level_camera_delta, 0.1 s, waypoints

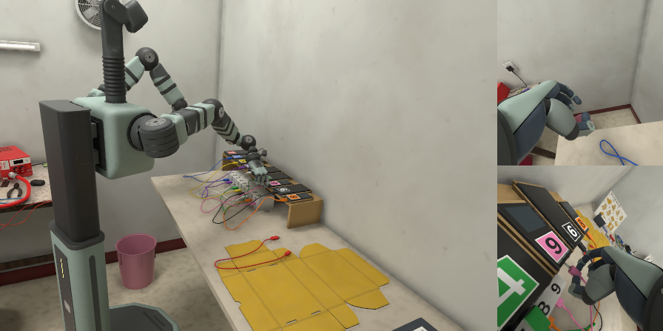R 95 540 1259, 7 99 -7, 46 -10 -88, 2, tips 14 28 91, 19 48 92, 6 38 53, -8 36 47. L -295 443 1583, 33 87 37, 75 0 -66, 11, tips 15 -23 90, 15 -56 92, 5 -37 62, -9 -34 55. Base. Camera 647, 3 33 94, 100 -8 0

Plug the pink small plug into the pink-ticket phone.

R501500500499500500498t503510496i499490495m500500500r500499501 L500500499500500500501t500500500m500500500r500500500 B500500500
